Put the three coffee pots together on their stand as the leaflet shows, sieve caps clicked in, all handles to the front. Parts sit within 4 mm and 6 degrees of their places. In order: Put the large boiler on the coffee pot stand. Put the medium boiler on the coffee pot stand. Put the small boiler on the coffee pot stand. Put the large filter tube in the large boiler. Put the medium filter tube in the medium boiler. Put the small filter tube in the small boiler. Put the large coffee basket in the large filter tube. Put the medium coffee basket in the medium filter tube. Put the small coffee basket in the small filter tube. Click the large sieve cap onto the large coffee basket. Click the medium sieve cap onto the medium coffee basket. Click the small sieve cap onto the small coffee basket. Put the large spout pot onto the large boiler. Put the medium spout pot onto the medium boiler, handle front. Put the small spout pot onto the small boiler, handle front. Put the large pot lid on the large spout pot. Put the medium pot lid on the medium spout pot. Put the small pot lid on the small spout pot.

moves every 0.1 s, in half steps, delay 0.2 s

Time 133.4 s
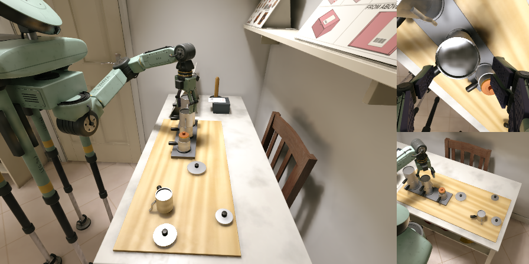C531 R486594464500600500573500432082e412561504

R487502394500512500500e539484474
R488508392500512500500e544484469
R487514394498512502500e546486467
R487518394498512502500e549488464
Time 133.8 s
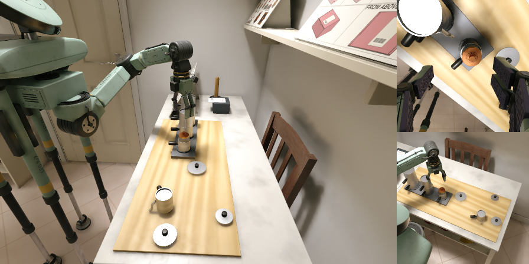C531 R484592444501600500568500427082e418557500

R487518394498512500500e563508462
R487522394500512500500e574522458
R489524397498510500500e567512452
R489524395498512500500e558498445
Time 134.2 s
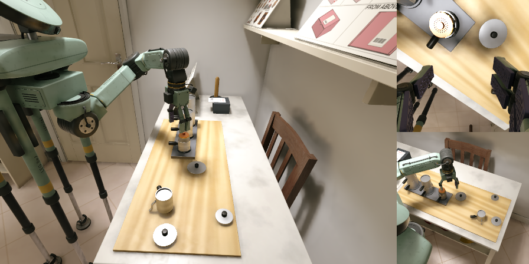C531 R481595421500600500561500421082e429556492

R489524397498512500500e557498439
R489526399498512500500e568524434
R489528397498510500500e569528428
R489530395498510500500e558516422
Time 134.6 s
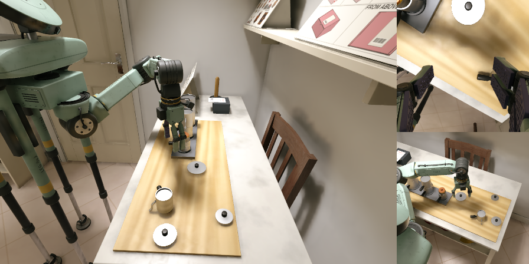C531 R478600398500600500554500416082e443556479

R488534401500512500500e545504422
R488540405500512500500e542508422
R493544424498508498500e530510440
R494542448498506498500
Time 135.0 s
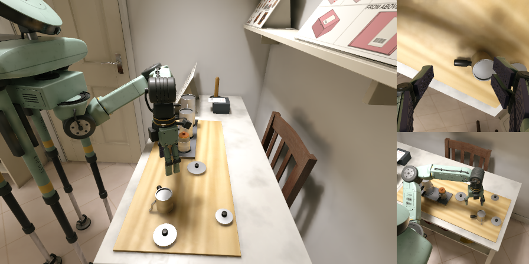C531 R475608373499600501546501411082e458561458

R496526473
R499510492
hold
hold
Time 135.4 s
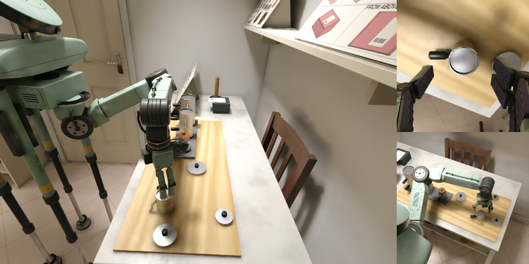C531 R474615364500600501542501409082e461563452

R500528500500500500485
R500556500
R500560502e507524505
R500546500498500500487e503514507
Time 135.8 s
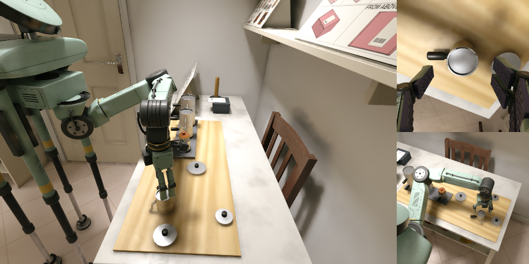C531 R474617363501600500542500409081e462564453

R500528502
R502514500
hold
hold
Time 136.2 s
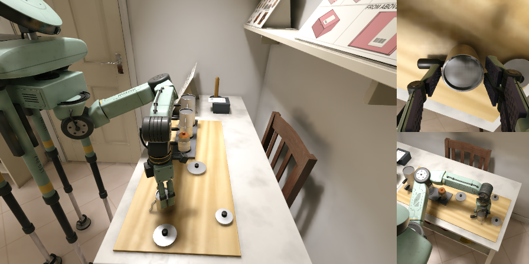C531 R474628364500600500542500409062e463568453

R500500500500500500482
hold
hold
hold
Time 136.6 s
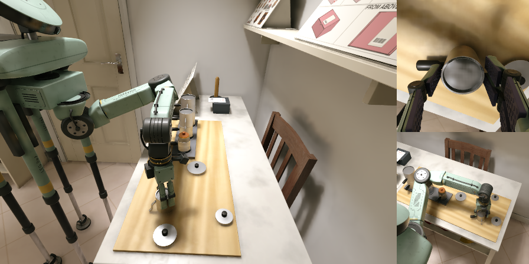C531 R474628364500600500542500409059e463568454

hold
hold
hold
hold
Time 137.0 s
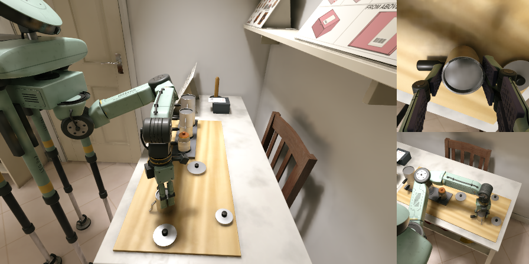C531 R474628364500600500542500409054e463568454

R501474506500498500500
R501446518500492500500
R505430543500482500500e474466534
R511430567500472502500e462464555
